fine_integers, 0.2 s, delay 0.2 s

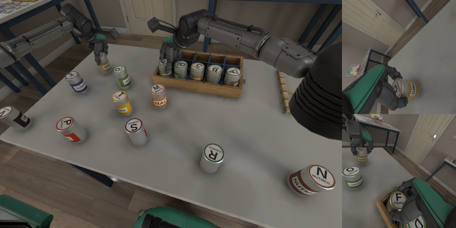R 628 210 895, -13 25 -96, 86 50 1, 43, tips 16 16 125, 24 74 126, 6 74 125, -10 42 56, -22 42 51. L 629 508 887, -7 29 -96, -97 -26 0, 46, tips 15 -14 125, 24 -74 126, 6 -74 125, -10 -41 66, -22 -39 60. Base. Head 17 43. Camera 152 25 1244, 57 21 -79, 29 -96 -5
62796,21047,89512,-14394,-25070,-2248,4324,1553,1572,12456,2351,7370,12565,648,7421,12540,-960,4208,5598,-2179,4168,5065,62913,50815,88721,-23267,17887,3470,4588,1470,-1350,12458,2430,-7429,12579,638,-7449,12535,-1024,-4051,6604,-2169,-3878,5980,0,0,0,2982,7507

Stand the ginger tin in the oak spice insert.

62936,21171,89360,-14447,-25182,-2253,2819,1615,3123,12256,2261,6641,12452,635,6577,12330,-970,4226,5585,-2148,4170,5056,62915,50813,88731,-23266,17888,3467,2922,1576,-3001,12252,2264,-6769,12465,638,-6741,12422,-1024,-4051,6304,-2069,-3878,5680,-14,-3,1,2956,7482
